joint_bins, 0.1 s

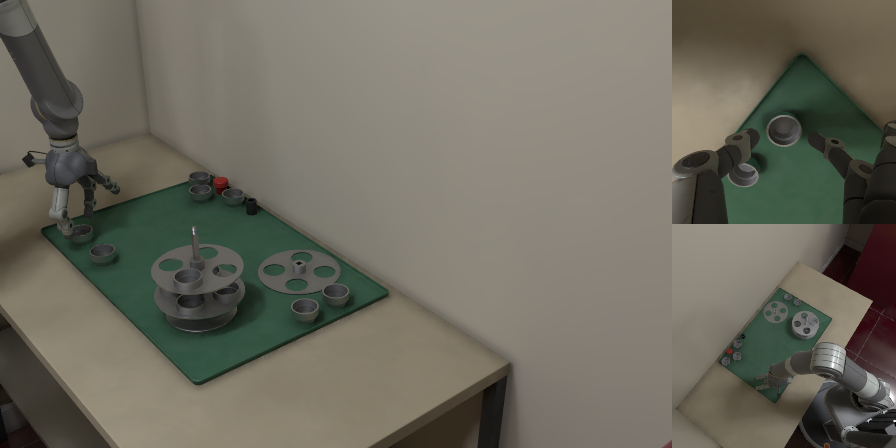R joints -49 36 2 123 -8 22 -20, 338 345 64, 1 2 -100, 38 92 2, 65, tips 0 -45 176, 30 125 157, 0 43 178, -30 125 157. Torso joints 841. Base. Camera 653 -1401 999, 13 86 -49, 99 -15 0

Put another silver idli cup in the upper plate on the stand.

128 128 128 128 128 128 128 101 128 132 128 128 128 128 128 125 128 128 128 128 128 128 128 128
